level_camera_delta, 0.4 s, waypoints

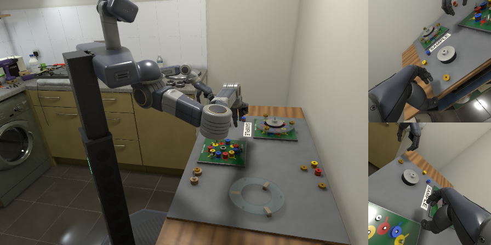R 221 582 1120, 11 99 1, 35 -5 93, 44, tips 15 17 124, 24 76 126, 6 77 125, -10 41 66, -21 39 60. L 86 615 1435, -1 100 0, -95 -1 30, 44, tips 15 -18 124, 24 -76 125, 6 -76 126, -10 -40 65, -22 -39 59. Base. Camera 707, -3 45 89, 100 6 0

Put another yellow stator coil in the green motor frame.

R588512421500511493501t500500500i500500500m500500500r500500499l500500500 L606511475501491499501t500500500i500500500m500500500r500500500l500500500 B500500500
